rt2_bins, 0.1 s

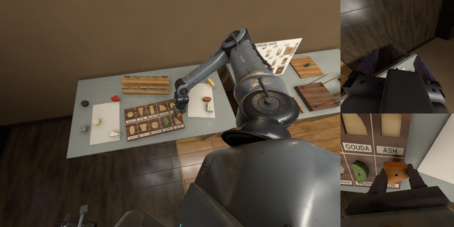R 288 -357 75, 0 0 -100, -51 -86 0, 51. L 409 373 215, 49 17 -85, 83 22 52, 94. Base. Head -60 69. Camera 188 -49 866, 18 -32 -93, -87 -50 0

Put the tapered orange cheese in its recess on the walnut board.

0 141 139 131 128 128 99 125 128 128 128 128 128 128 0 128 128 128 128 128
